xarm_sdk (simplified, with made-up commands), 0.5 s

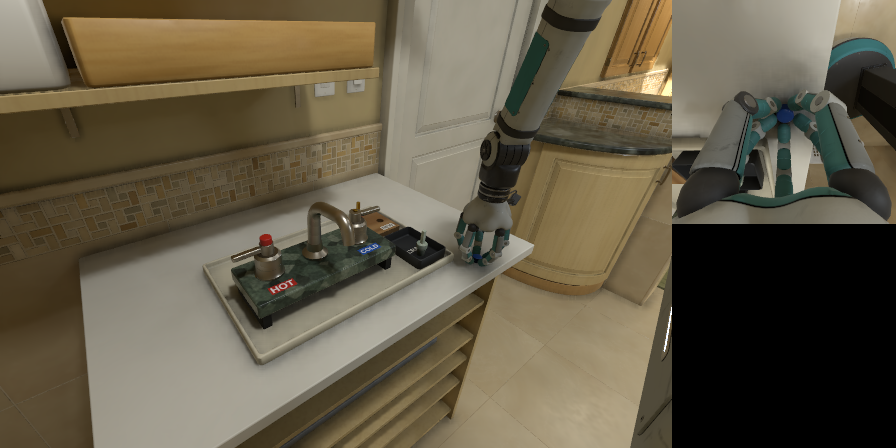R 419 -333 15, 0 0 -100, -43 90 0, 25, tips 0 -19 147, 20 -7 147, 12 17 147, -13 18 146, -17 -5 147. Base. Camera 205 346 469, 61 -61 -51, -71 -71 0
arm.set_servo_cartesian([418.6, -332.8, 15.1, 179.9, -0.1, -154.8])
arm.set_gripper_position(136)
arm.move_thumb(0.0, -19.0, 146.8)
arm.move_index(20.3, -6.9, 146.6)
arm.move_middle(11.8, 16.6, 146.9)
arm.move_ring(-13.3, 18.3, 146.4)
arm.move_little(-16.9, -5.2, 146.6)
base.move(0.0, 0.0, 0.0)

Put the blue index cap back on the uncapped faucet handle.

arm.set_servo_cartesian([418.3, -332.6, 15.1, 179.9, -0.1, -154.8])
arm.set_gripper_position(92)
arm.move_thumb(0.0, -16.8, 147.0)
arm.move_index(18.3, -6.1, 146.0)
arm.move_middle(11.2, 14.8, 147.1)
arm.move_ring(-8.0, 11.2, 146.6)
arm.move_little(-14.4, -4.7, 146.4)
